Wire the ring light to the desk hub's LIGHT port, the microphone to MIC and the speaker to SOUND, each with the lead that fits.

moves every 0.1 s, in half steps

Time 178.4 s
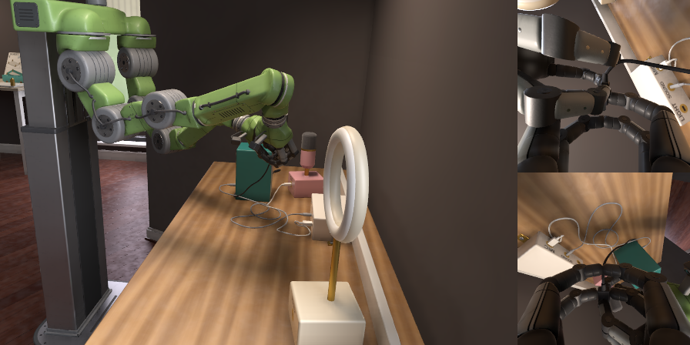C518 R511577527506582557420469552000t519493632i518505633m482515631r482484631e439544522 L521571533578531446494590543004t518510630i518490631m482496629r482506629e422587614

hold
Rt500506498i500495498 Lt500486490i500523484m500521485r500480486
Rt500506498 Lt500495497i500509496m500508496r500492496
Rt500504496i500493495m500496498r500504498 Lt500501500i500500501m500501500r500499500
Rt499510492i500483488m500487493r500513493 Li500499500m500499500r500501500
Rt499516486i500474479m500478486r500523486 Lt500502499i500498499m500499499r500501499
Rt500520482i500470472m500473480r500528480 Lt500502500i500498499m500498499r500502499
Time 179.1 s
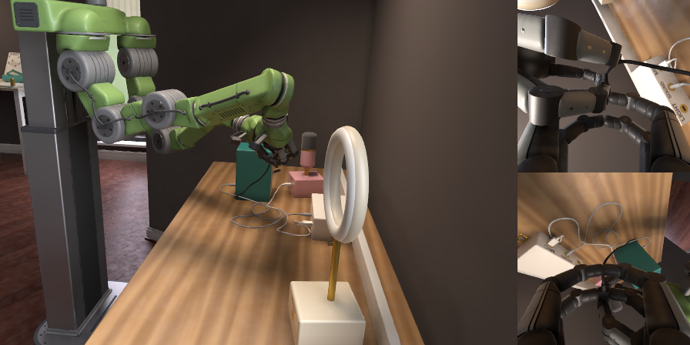C518 R511577527506582557420469552000t518494632i518504632m482514629r482485629e439544522 L521571532578531446494590543008t518512631i518488631m482494631r482508630e422587614

Ri500470473 Lt500506499i500495499m500494499r500506499
Rt500520483r500527481 Lt500507500i500491499m500488500r500510500
Rm500473481 Lt500504500i500493500r500509501
Ri500471474 Li500497500
hold
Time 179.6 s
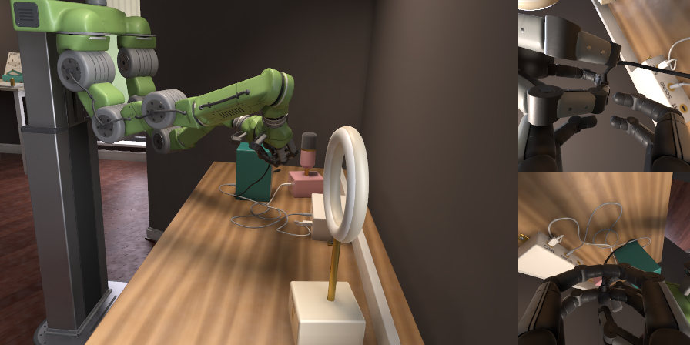C518 R511577527506582557420469552000t518495631i518504631m482514630r482486629e439544522 L521571533578531446494590543022t518519630i518481630m482484630r482517630e422587614

hold
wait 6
L500496506
R493498498 L500492516
R490502494 L501486529
R486510493498504501500 L502478547501500502500
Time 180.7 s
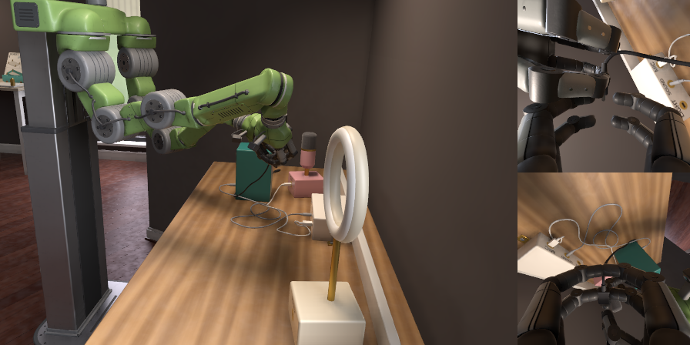C518 R511577526506582557420469552000t518495631i518504631m482514630r482486630e439544522 L521570536578531446494590543021t518519630i518481630m482482630r482518630e423587616

R480518495493510504500 L503472565503500505500
R480530509486520508500 L508470578510500514500
R483542529480532511500 L513472588519500526500
R488554551475546515500 L520480592529500540500
R495560567471556514500 L525488595536500552500
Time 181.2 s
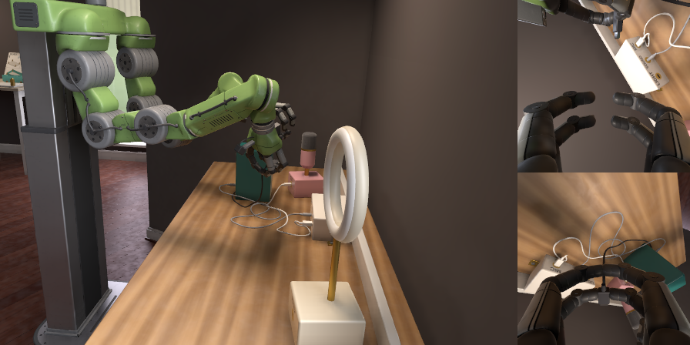C518 R507588530512590542439473574000t518495631i518504631m482514630r482486630e432558529 L524564557570552452478581555021t518518630i518481630m482482630r482518630e430580620

R499564577470560510500 L520492600540500560500
R504566578472562505500 L511492605543498563500
R516564570478556504500m500473480 L501492605543498563500
R528562561482548503500 L494490605540500560500
R545564552484540500500 L490492598537500554500
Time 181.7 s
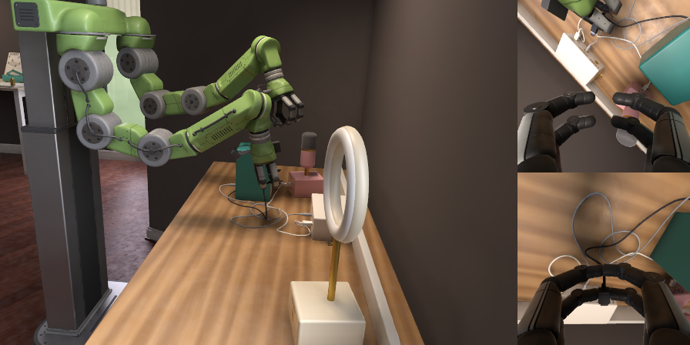C518 R511606548520597511487492599000t518495631i518504631m482514630r482486630e428577546 L526564585529594480445534577021t518518630i518481630m482482630r482518630e449549622

R560568546487534499500 L488494590534500549500
R565562535492526500500e542488526 L487494570526500537500e519430508
R560554524496520499500 L487496547519498524500
R547542513497512497500e520494507 L492498523512498513500e507448502
R534532503e530494505 L494498508505500505500
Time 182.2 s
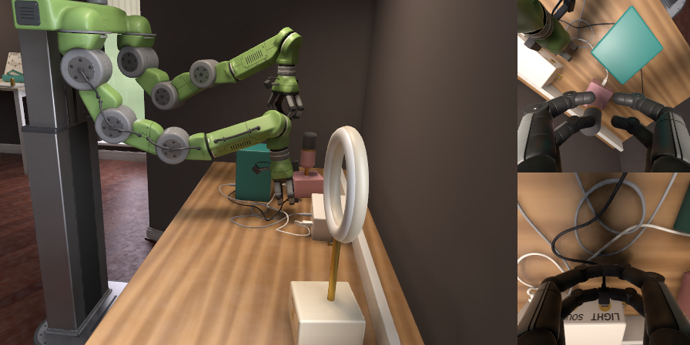C518 R527623556520598498510500600000t518495631i518504631m482514630r482486630e438576552 L523564602500600500440500580021t518518630i518481630m482482630r482518630e454528625

R522520498e523492500
R512510497e514494498
R505504497e508494498
hold
hold
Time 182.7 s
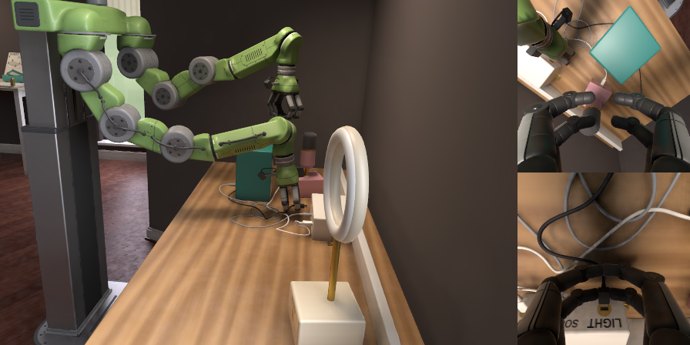C518 R531626556521598498510500600000t518495631i518504631m482514630r482486630e441575552 L523564602500600500440500580021t518518630i518481630m482482630r482518630e454527625

hold
R498496501500502500500
hold
R498498501500500500500
hold
L496498499
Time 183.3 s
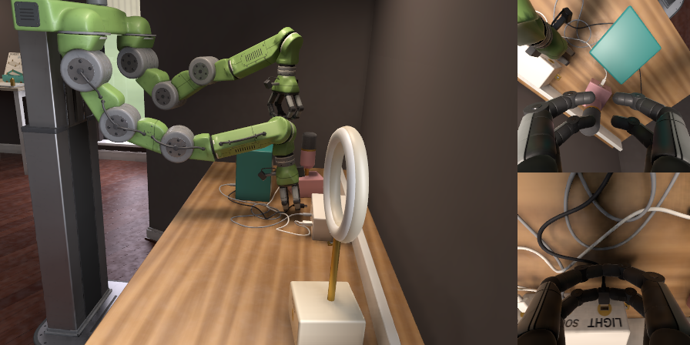C518 R531626556521598498511500599000t518495631i518504631m482514630r482486630e441575553 L523564602500600500440500580021t518518630i518481630m482482630r482518630e454527625

hold
hold
hold
R502500501
R506500500501498502500
R510498499
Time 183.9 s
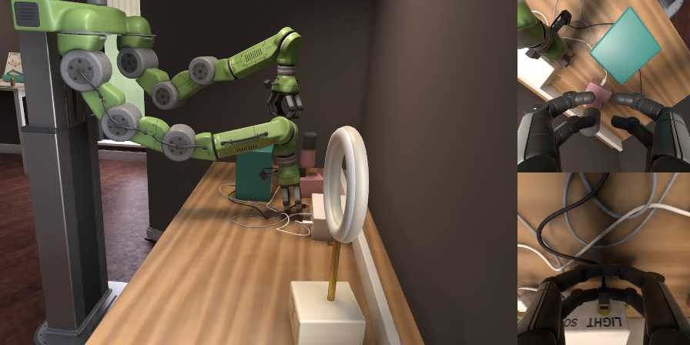C518 R532626556520598498510500600000t518495631i518504631m482514630r482486630e442574552 L523564601500600500440500580021t518518630i518481630m482482630r482518630e454527625

R512498499
R512498499
R510498499
R510496499
R514496498
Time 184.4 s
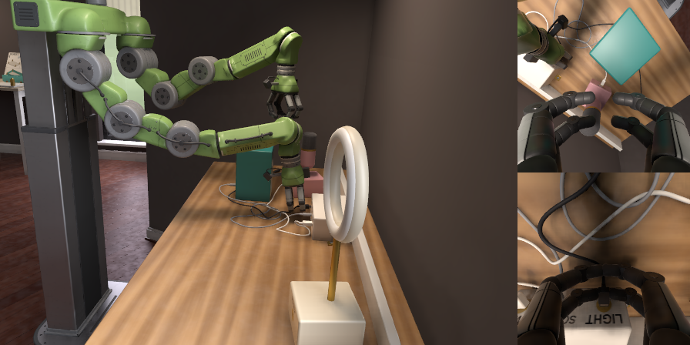C518 R535626556519598498510500599000t518495631i518504631m482514630r482486630e445571552 L522563601500600500440500580021t518518630i518481630m482482630r482518630e454527625

R518494497
R520492497
R518494497
R516492498
hold
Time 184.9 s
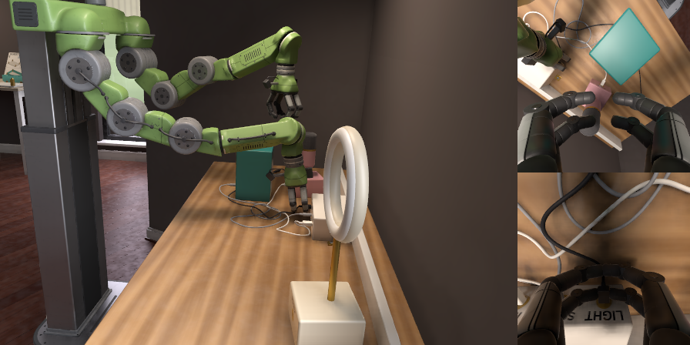C518 R537626556519598498510500599000t518495631i518504631m482514630r482486630e448569552 L522563601500600500440500580021t518518630i518481630m482482630r482518630e454527625

R514494498
hold
hold
R508494500
R502496499
R498498501
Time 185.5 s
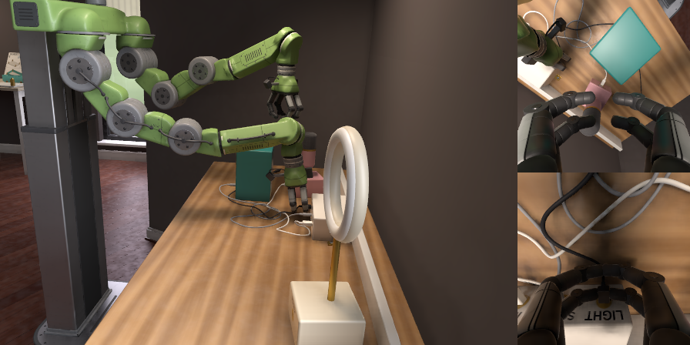C518 R537626556520598498510500600000t518495631i518504631m482514630r482486630e447569552 L523564601500600500440500580021t518518630i518481630m482482630r482518630e454527625

R494498502
R492498502
L496498501
hold
hold
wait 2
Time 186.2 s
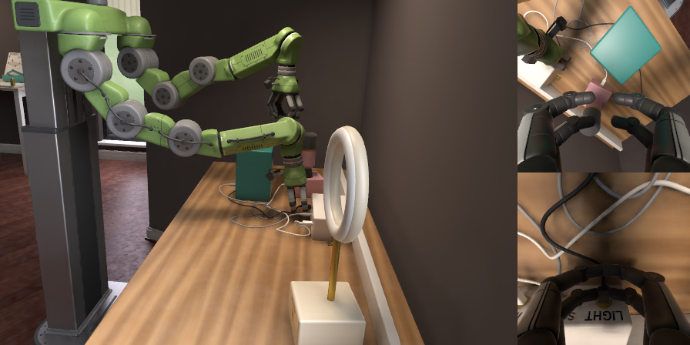C518 R536626556520598498510500600000t518495631i518504631m482513630r482486630e446570552 L523564601500600500440500580021t518518630i518481630m482482630r482518630e454527625

hold
hold
R496500501
hold
hold
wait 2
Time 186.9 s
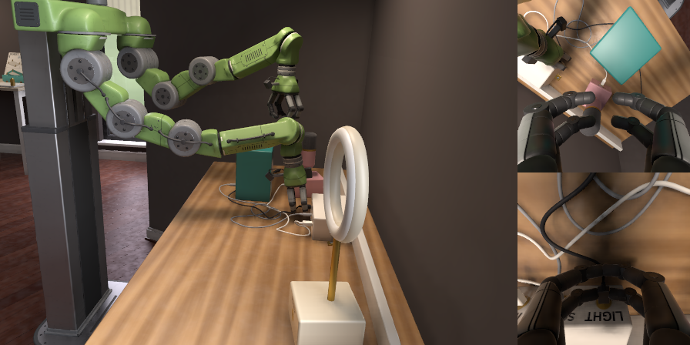C518 R536627556520598498510500600000t518495631i518504631m482513630r482486630e446570552 L523564601500600500440500580021t518518630i518481630m482482630r482518630e454527625

hold
hold
Rt501518485i500473476m500475482r500525482 L497502513
Rt501507492i500486487m500485490r500515490 L495506530
R496498501498500501500t500491498i500508497m500501498r500500498 L496514555
Rt500483501i500519500m500509501r500491501 L495522576
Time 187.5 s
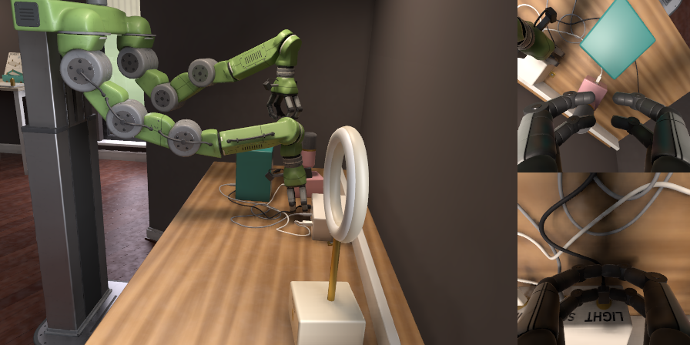C518 R536627556519598498510500600000t518491629i518506628m482514629r482485629e446570553 L523566610500600500440500580021t518518630i518481630m482482630r482518630e453529628

Rt500484502i500520501m500511501r500490501 L496528596
R498496501m500511502r500490502 L495532609
R496490501i500506501m500504501r500496501 L493534614
R494482502t500499499 L490534612
R488466501500494500500r500501500 L483534610
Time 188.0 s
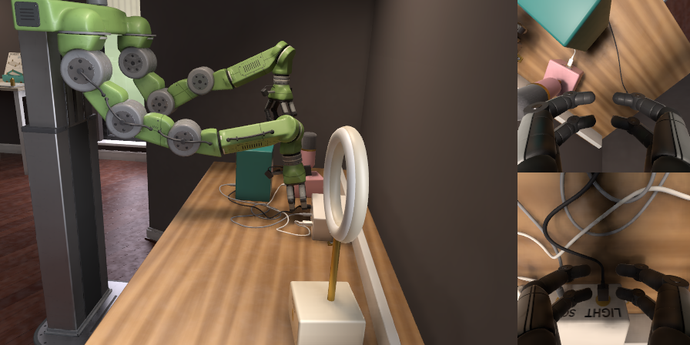C518 R535624556519598498509501600031t519477631i518523631m482524631r482476631e446570553 L522575639500600500440500580021t518518630i518481630m482482630r482518630e449537642

R485452498498486501500t500499499i500501500m500500499r500499500 L475534610
R481440492495472503500t500493500i500507500m500506500r500494500 L466534606
R482432486492458508500t500489503i500511503m500510503r500490503 L459534604
R485430473490442511500t500491503i500509502 L455534605
R488430464490428511500m500506502 L455536603
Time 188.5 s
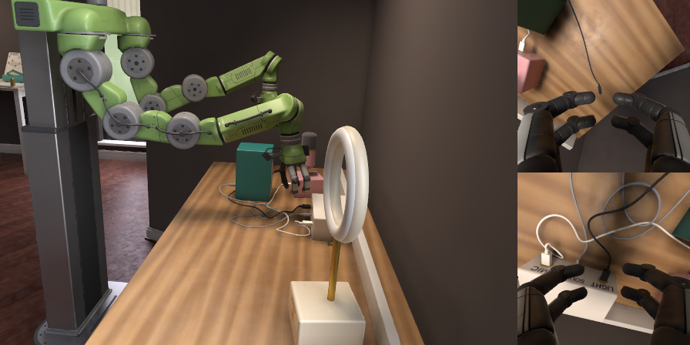C518 R531607552515599498471506595050t519467633i518533633m482532633r482467633e446564551 L512585669501600500440501580021t518518630i518481630m482482630r482518630e440546655

R492434454490424511500 L449536598e472538536
R495436450492422510500r500499500 L442534594
R497434449492422510500 L433534590
R498434451492422510500 L425534586
R499434451494422510500 L422532582e459536523
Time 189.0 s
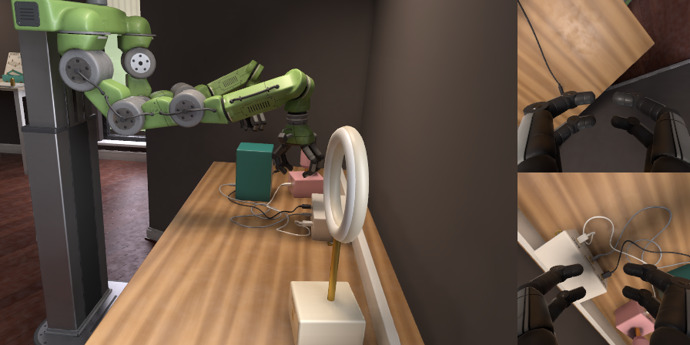C518 R531590539507600499414506550052t519466633i518534633m482534633r482466633e450547545 L495595694501600500440501580021t518518630i518481630m482482630r482518630e428555663

R500436452496424509500e523424475 L424532580e462538522
R500444461498432509500e524442479 L431530570e468528519
R500454467500442506500e522462482 L441524559e475520515
R500468477499458504500e515472488 L457516542
R498478486501474502500e513482493 L474510526e495502505
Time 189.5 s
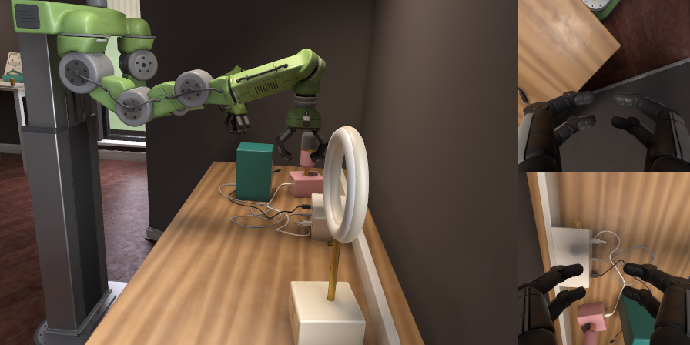C518 R531578530500600500400500499052t519466633i518534633m482534633r482466633e456533539 L480602710500600500440500580021t518518630i518481630m482482630r482518630e419562668

R498488492501486502500e507492496 L487504512
R497498497500496500500
hold
hold
R496498499
hold
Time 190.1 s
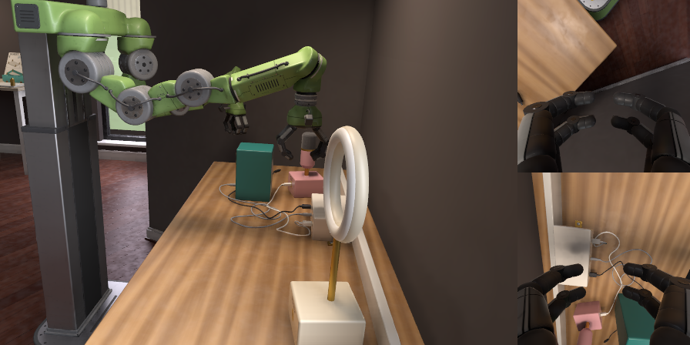C518 R531577530500600500400500496052t519466633i518534633m482534633r482466633e456532539 L479602711500600500440500580021t518518630i518481630m482482630r482518630e418562668

hold
L499498496
hold
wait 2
R496496499 L498494501
R496490499e502488499 L498488501e503496503
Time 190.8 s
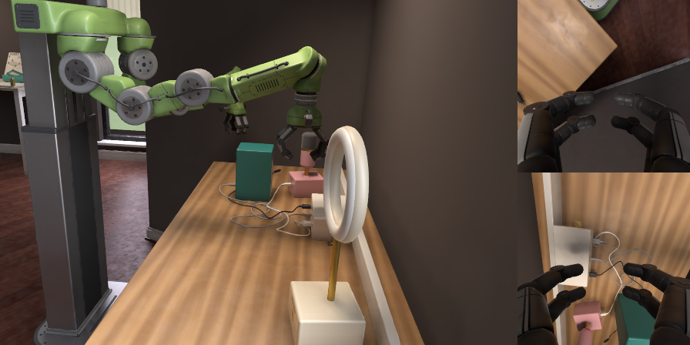C518 R531577530500600500400500496052t519466633i518534633m482534633r482466633e456532539 L479602711500600500440500580021t518518630i518481630m482482630r482518630e419562668

R498480499e502478499 L498478499e502488501
R498468499e504472499 L498470499e502478501
R496468499e504472499 L498468499e502474501
R496474499e502474499 L498474499e502476501
R496476499e502474499 L498474499e502476501
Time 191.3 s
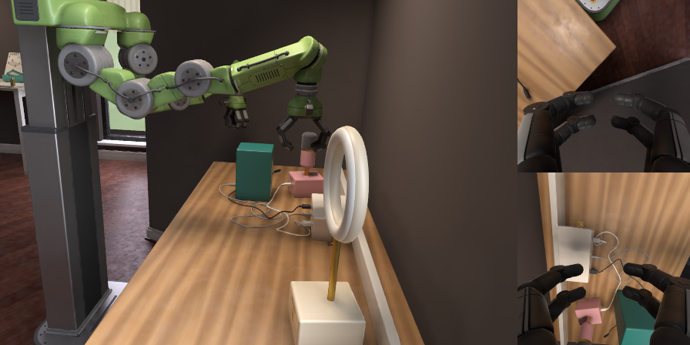C518 R531570530500600500400500496052t519466633i518534633m482534633r482466633e456525539 L479595711500600500440500580021t518518630i518481630m482482630r482518630e419556668

R498472501e502474499 L498472499e502474501
R498472501e504474499 L498474499e502474499
R496474499e502474499 L498476499e502476499
R496474499e502476499 L498474499e502476501
R498474499e504476499 L498472499e502476501
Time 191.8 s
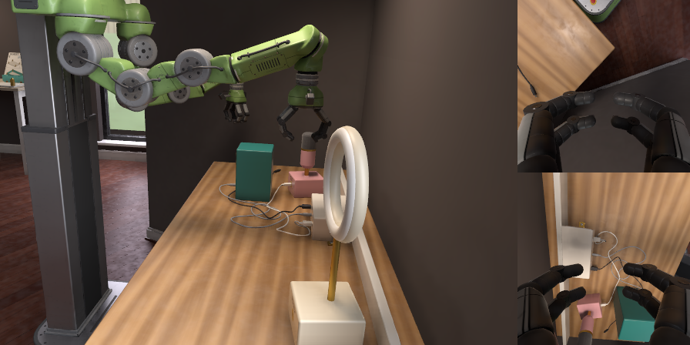C518 R531563530500600500400500496052t519466633i518534633m482534633r482466633e456518539 L479588711500600500440500580021t518518630i518481630m482482630r482518630e419549668

R498474499e502476499 L498474501e502478501
R496478499e502478499 L498478501e502480501
R496480499e502480499 L498478499e502480499
R496478499e502478499 L498476499e502478499
R496474499e502476499 L498474499e502476501
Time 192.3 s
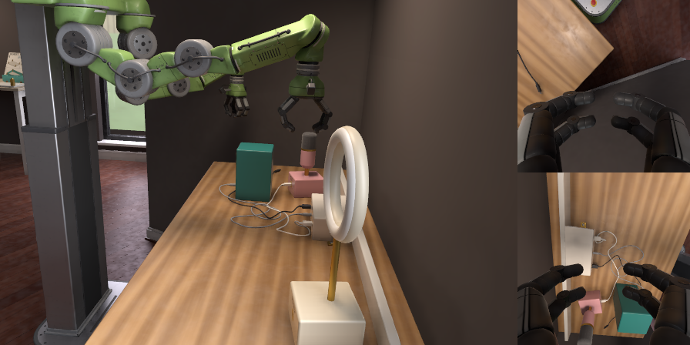C518 R531558530500600500400500496052t519466633i518534633m482534633r482466633e456512539 L479583711500600500440500580021t518518630i518481630m482482630r482518630e419543668

R498474499e504476499 L498474499e502476501
R498476499e504476499 L498476499e502478499
R496478499e502478499 L498478499e502480499
R496478499e502478499 L498476499e502480501
R496476499e502478499 L498476499e502478501
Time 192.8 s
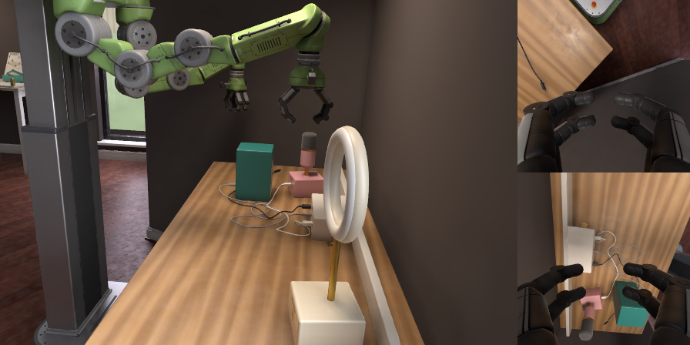C518 R531551530500600500400500496052t519466633i518534633m482534633r482466633e456506539 L479577711500600500440500580021t518518630i518481630m482482630r482518630e419537668

R496476499e502478499 L498476499e502478501
R496478499e504478499 L498478499e502480501
R498476499e504478499 L498478499e502480501
R498476499e504478499 L498476499e502478501
R496478499e502478499 L498476499e502478501
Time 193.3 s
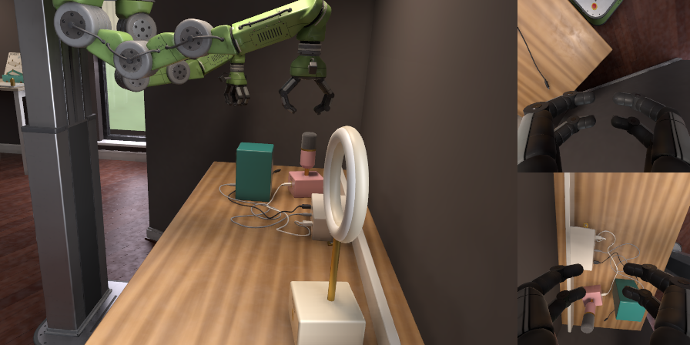C518 R531545530500600500400500496052t519466633i518534633m482534633r482466633e456500539 L479570711500600500440500580021t518518630i518481630m482482630r482518630e419531668

R496480499e502478499 L498478499e502480501
R496478499e502478499 L496478499e502480501
R496476499e502478499 L498478499e502480501
R496478499e504480499 L498478499e502480501
R498480499e504480499 L498478499e502480501
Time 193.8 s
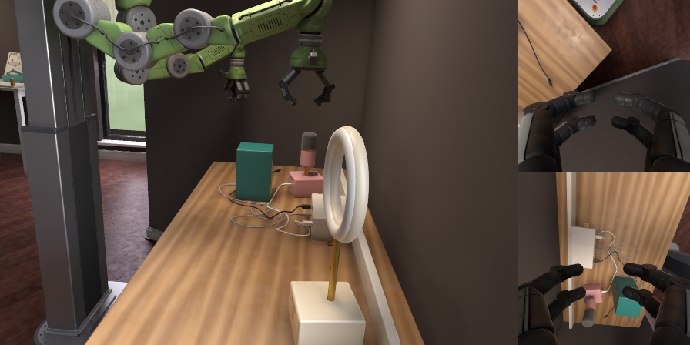C518 R531539530500600500400500496052t519466633i518534633m482534633r482466633e456494539 L479564711500600500440500580021t518518630i518481630m482482630r482518630e419525668

R498480499e504480499 L498478499e502480501
R496480499e502482499 L498480499e502482501
R496480499e502482499 L498480499e502482501
R496480499e502482499 L498480499e502482501
R496482499e502482499 L498482499e502484501
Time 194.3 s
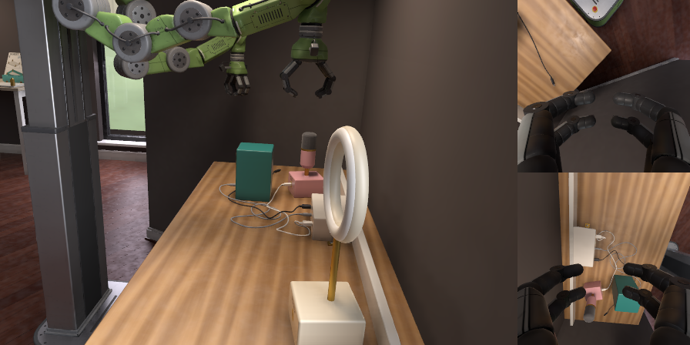C518 R531534530500600500400500496052t519466633i518534633m482534633r482466633e456489539 L479560711500600500440500580021t518518630i518481630m482482630r482518630e419520668

R496484499e502484499 L498482499e502484501
R496480499e504482499 L498480499e502482501
R496478499e504480499 L498478499e502482501
R496482499e504482499 L498482499e502484501
R496484499e504484499 L496484499e502486501
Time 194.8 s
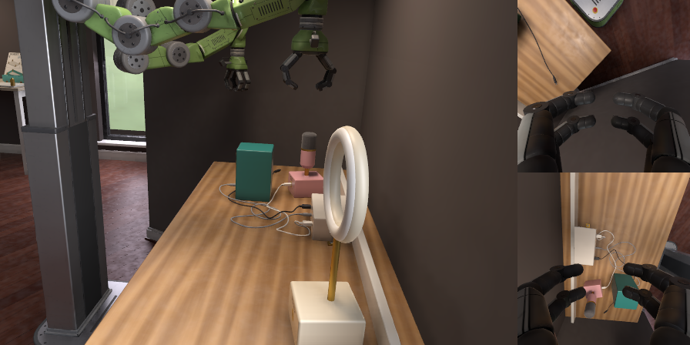C518 R531529530500600500400500496052t519466633i518534633m482534633r482466633e456484539 L479554711500600500440500580021t518518630i518481630m482482630r482518630e419516668

R496484499e504484499 L496484499e502486501
R498484499e504484499 L498484499e502486501
R498484499e504484499 L498484499e502486501
R496484499e502486499 L498484499e502486501
R496484499e502486499 L498484499e502486501
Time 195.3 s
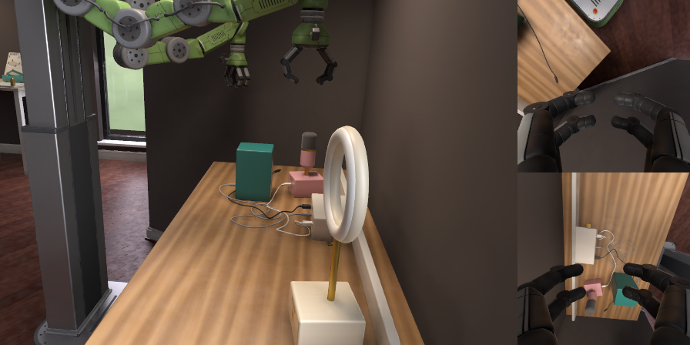C518 R531525530500600500400500496052t519466633i518534633m482534633r482466633e456480539 L479550711500600500440500580021t518518630i518481630m482482630r482518630e419512668

Re502490499 L498488499e502490501
Re502494499 Le502494501
hold
hold
hold
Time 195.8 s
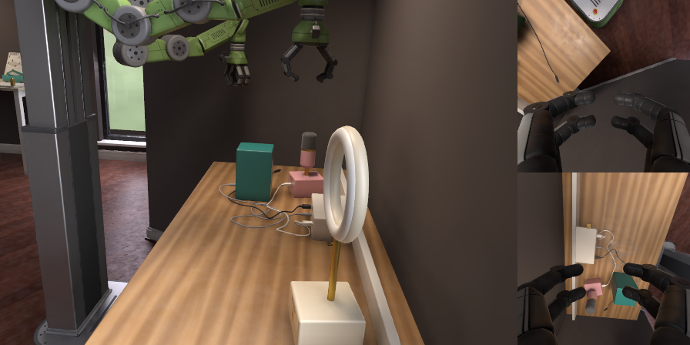C518 R531524530500600500400500496052t519466633i518534633m482534633r482466633e456479539 L479549711500600500440500580021t518518630i518481630m482482630r482518630e419510668

B500498500
B501492500
B503483500
R496498491 B504474500
L499494488 B505466500
